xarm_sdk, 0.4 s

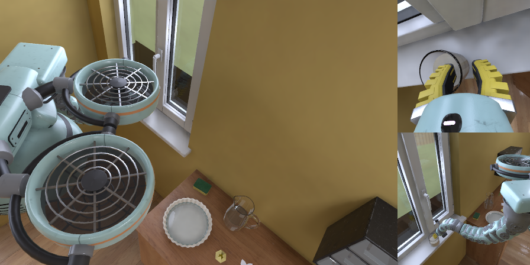R 649 -306 1009, 41 -27 -87, -73 -67 -14, 32. Camera -440 -393 2046, 65 -17 -74, -8 -99 15
arm.set_servo_cartesian([648.6, -305.7, 1009.4, -170.7, -28.0, -52.0])
arm.set_gripper_position(310)

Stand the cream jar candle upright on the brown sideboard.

arm.set_servo_cartesian([648.6, -305.7, 1007.6, -170.9, -28.2, -51.9])
arm.set_gripper_position(0)
